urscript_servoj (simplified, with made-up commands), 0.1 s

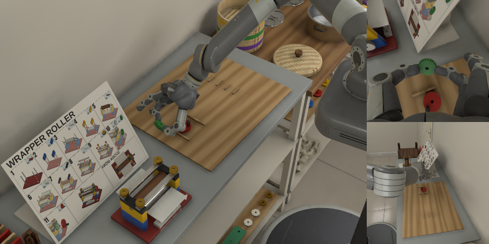R joints 46 84 64 111 81 -28 -67, 639 195 87, 35 54 -77, 84 -54 0, 31, tips 0 -30 158, 30 94 176, 0 24 159, -30 96 176. Torso joints 911. Base. Camera -48 1265 1397, 34 -61 -71, -88 -47 -2
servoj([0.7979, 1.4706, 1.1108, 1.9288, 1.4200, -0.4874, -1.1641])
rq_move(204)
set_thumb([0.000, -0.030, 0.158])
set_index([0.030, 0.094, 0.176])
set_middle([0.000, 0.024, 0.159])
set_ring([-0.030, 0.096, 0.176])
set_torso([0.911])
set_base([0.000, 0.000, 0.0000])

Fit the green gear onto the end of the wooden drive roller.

servoj([0.8861, 1.5621, 1.1028, 1.9865, 1.3038, -0.3380, -1.2879])
rq_move(229)
set_thumb([0.000, -0.021, 0.154])
set_index([0.030, 0.095, 0.176])
set_middle([0.000, 0.013, 0.154])
set_torso([0.913])
set_base([0.000, 0.000, 0.0002])
